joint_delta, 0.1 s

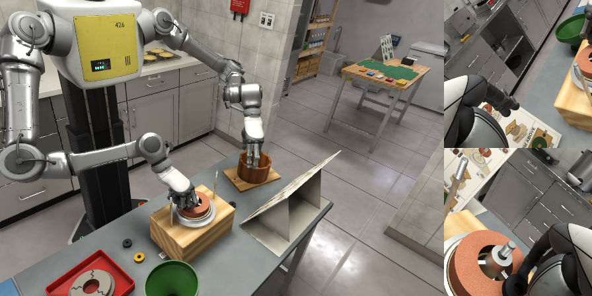R joints 34 30 -65 107 7 -74 67, 587 -44 171, 5 1 -100, 98 21 5, 18, tips 16 26 122, 17 75 123, 7 47 81, -11 43 71. L joints 30 53 -38 115 49 -63 19, 618 239 264, 0 0 -100, -82 57 0, 104, tips 9 10 133, 26 -113 135, 7 -113 135, -11 -43 72. Torso joints 889. Base. Camera 1096 -489 865, -53 64 -56, 72 68 10

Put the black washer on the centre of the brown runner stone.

R500500500499501500500485t500505499i500495499m500500497r500500498 Lt500501500i500500500m500500500r500500500 B500500500
